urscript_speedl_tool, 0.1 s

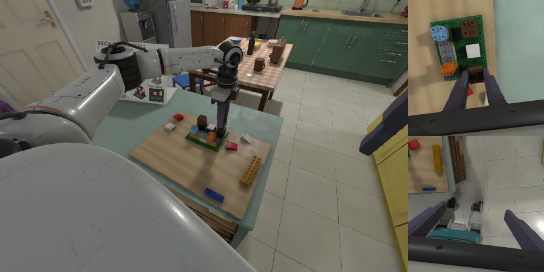R 256 143 84, 0 100 0, 75 0 -66, 128. L 74 425 501, 0 100 0, 48 0 88, 31. Base. Head 41 45. Camera 513, 0 71 70, 100 0 0

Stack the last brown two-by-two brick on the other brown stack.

speedl(in_tool([0.000, 0.000, 0.000, 0.00, 0.00, 0.00]), a=5) # right
rq_move(0) # right
speedl(in_tool([-0.010, 0.000, 0.007, 0.00, 0.00, 0.00]), a=5) # left
rq_move(216) # left
set_base([0.000, 0.000, 0.00])
set_head([0.00, 0.00])
